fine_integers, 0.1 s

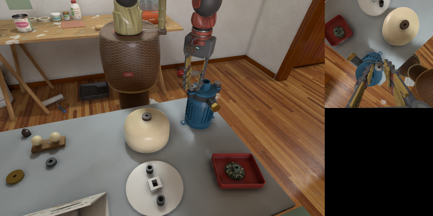R 557 292 204, -1 0 -100, -48 -88 0, 33. Base. Camera 1147 142 583, -76 5 -64, 4 100 3
55677,29218,20361,30426,-7689,-89,3342,0,0,0

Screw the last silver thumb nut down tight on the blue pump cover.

55594,29237,20354,31453,-799,-112,2247,8,-5,0
